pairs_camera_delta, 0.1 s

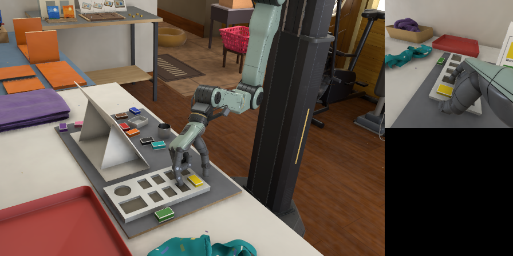R 4 147 1097, 21 98 7, -84 21 -50, 47, tips 19 13 148, 19 104 149, 8 53 87, -14 50 77. Base. Camera 689, 6 -88 -47

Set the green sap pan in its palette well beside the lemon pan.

position x=+0 y=+0 z=+0 rotation rx=-0.1 ry=+0.0 rz=+0.0 grip=-3 thumb thumb_x=+1 thumb_y=+0 thumb_z=+0 index index_x=+1 index_y=-4 index_z=+0 middle middle_x=+0 middle_y=-1 middle_z=+2 ring ring_x=+0 ring_y=-1 ring_z=+3
